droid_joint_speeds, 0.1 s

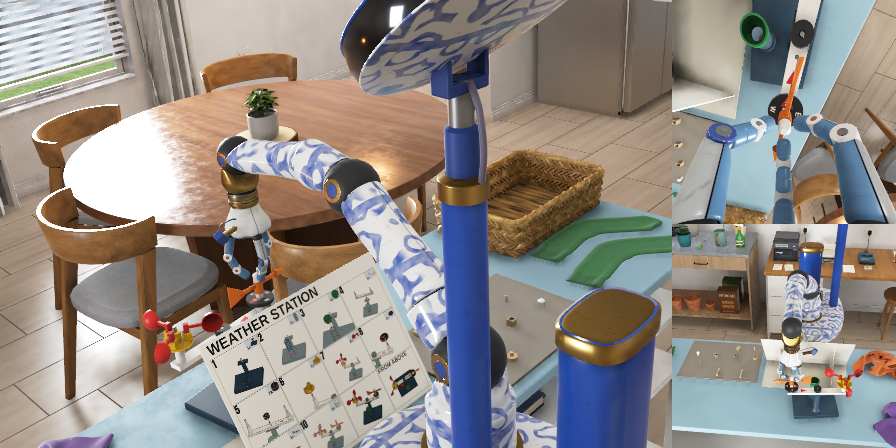R joints 14 50 17 50 -12 84 13, 648 -60 230, -5 2 -100, 97 -23 -5, 25, tips 0 -20 146, 18 10 146, -18 10 146. Torso joints 584. Base. Camera -594 828 1048, 67 -60 -43, -70 -71 -10

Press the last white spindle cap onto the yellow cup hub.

[0.33, -0.20, 0.00, 0.31, 0.03, -0.10, -0.26, 0.78, 0.000, 0.000, 0.000, 0.000, 0.000, 0.000, 0.000, 0.000, 0.000, 0.000, 0.000, 0.000, 0.00]
